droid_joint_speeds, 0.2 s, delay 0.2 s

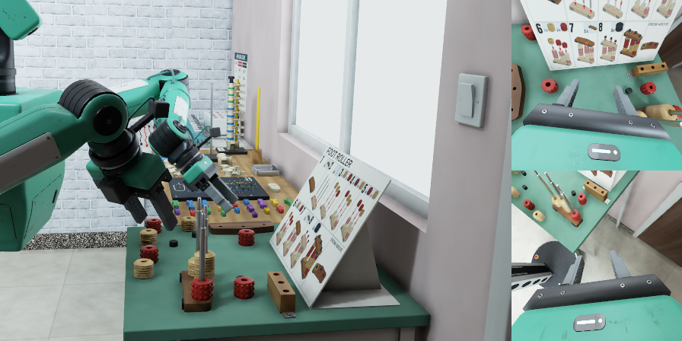R joints 128 99 -101 127 -65 82 -20, 408 -391 255, 33 46 -82, 81 -59 0, 51. L joints 106 43 -108 135 46 -73 -88, 534 118 147, 70 -14 -70, -19 -98 0, 68. Torso joints 500. Camera 499 -1319 523, 6 98 -20, 100 -6 3

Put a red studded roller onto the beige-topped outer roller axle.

[-0.02, 0.01, -0.02, 0.01, -0.02, -0.02, -0.02, 0.54, -0.19, 0.55, -0.25, -0.12, -0.39, 0.53, -0.39, 0.39, 0.012]
